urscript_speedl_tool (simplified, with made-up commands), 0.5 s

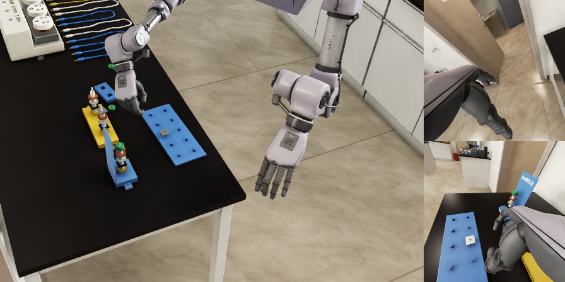R -166 1180 1341, 43 90 1, -14 7 -99, 24, tips 15 19 108, 23 73 110, 5 44 74, -11 40 66, -27 37 59. L 205 969 874, 0 100 0, 55 0 84, 96, tips 15 12 123, 26 -105 124, 5 -106 125, -16 -106 122, -40 -102 103. Base. Camera 1285, 4 70 71, 100 -5 0

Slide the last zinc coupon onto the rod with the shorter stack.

right: speedl(in_tool([0.071, 0.036, 0.150, 0.36, -0.07, -0.75]), a=5)
right: rq_move(190)
right: set_thumb([0.000, 0.000, 0.000])
right: set_index([0.000, 0.000, 0.000])
right: set_middle([0.000, 0.000, 0.000])
right: set_ring([0.000, 0.000, 0.000])
right: set_little([0.000, 0.000, 0.000])
left: speedl(in_tool([0.000, 0.000, 0.000, 0.00, 0.00, 0.00]), a=5)
left: rq_move(0)
left: set_thumb([0.000, 0.000, 0.000])
left: set_index([0.000, 0.000, 0.000])
left: set_middle([0.000, 0.000, 0.000])
left: set_ring([0.000, 0.000, 0.000])
left: set_little([0.000, 0.000, 0.000])
set_base([0.000, 0.000, 0.000])
